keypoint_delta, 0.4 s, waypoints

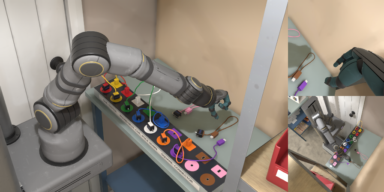R 256 834 908, 30 95 2, 72 -25 64, 20, tips 13 16 105, 13 62 105, 5 37 62. Base. Camera 1838, 1 65 76, 100 -1 0

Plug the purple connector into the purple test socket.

R508526486530493510500490540t500500500i500500500m500500501 B500500500
